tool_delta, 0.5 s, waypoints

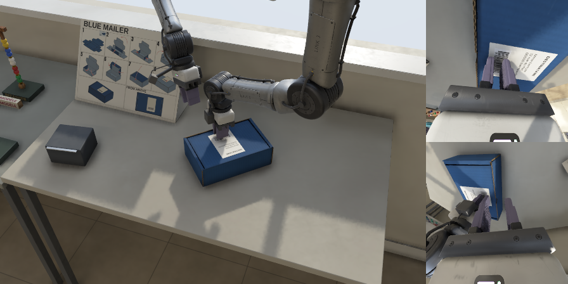R -84 816 1059, 17 94 -30, -46 35 82, 30. L 8 905 1004, 0 100 0, 39 0 -92, 15. Base. Camera 1778, -1 69 73, 100 2 0

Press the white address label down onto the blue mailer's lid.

R500500500 L518511432500500500525 B500500500
